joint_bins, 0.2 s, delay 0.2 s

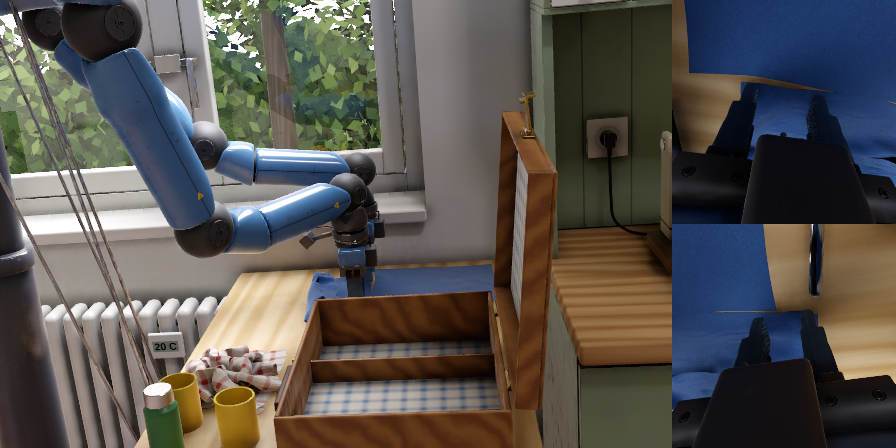R joints -16 13 80 0 -93 46, 505 -97 28, 0 0 -100, -51 -86 -1, 32. L joints -18 36 44 0 -80 -15, 604 47 29, 0 0 -100, -54 -84 0, 48. Torso joints 770. Base. Camera -185 -1514 659, 41 87 -28, 89 -45 -10

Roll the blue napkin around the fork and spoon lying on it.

127 129 126 127 128 132 129 128 129 124 128 131 128 131 128 128 128 128
